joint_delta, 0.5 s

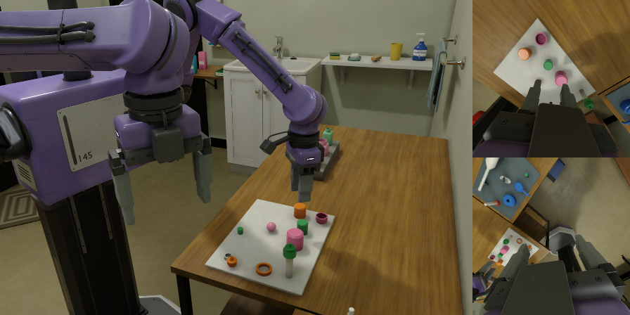R joints 138 20 50 72 102 110 -160, 556 -150 329, 0 0 -100, -36 -93 0, 94. L joints 148 -12 -11 102 36 -58 52, 507 260 139, -1 1 -100, 80 -60 -1, 40. Torso joints 685. Base. Camera 921 -404 595, -62 66 -43, 74 67 -3

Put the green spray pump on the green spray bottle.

R500500500501500500501500 L412490648313403438887500 B500500500
